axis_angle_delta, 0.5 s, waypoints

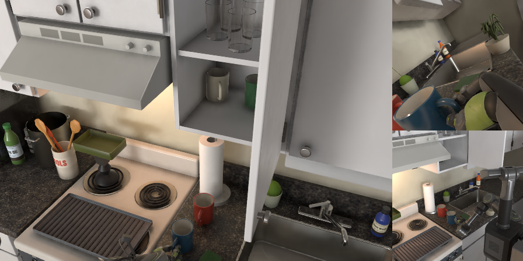R 557 -187 54, 94 -10 -31, -11 -99 -1, 10, tips 15 35 113, 25 60 112, 3 62 114, -12 60 112, -28 76 99. Camera -169 -565 1069, 77 31 -55, 37 -93 -1

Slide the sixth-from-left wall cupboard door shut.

position: 0.0 0.0 0.0; rotation: -0.04 1.00 -0.07 0.1; gripper: 2.8; thumb: 0.2 -0.8 0.1; index: 0.0 1.2 0.2; middle: 0.3 1.0 0.0; ring: 0.0 1.3 -0.1; little: 0.0 0.5 -0.1
